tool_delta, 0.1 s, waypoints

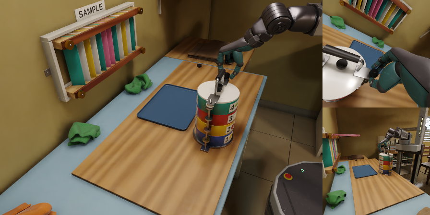R 218 415 778, -8 99 -10, -74 1 68, 24, tips 14 26 122, 24 65 123, 6 65 122, -8 28 65, -17 31 56. Base. Camera 640, -1 58 81, 100 2 0

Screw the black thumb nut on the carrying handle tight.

R500500499507500441505t500499500i500505500m500503500r500501505l500499504 B500500500
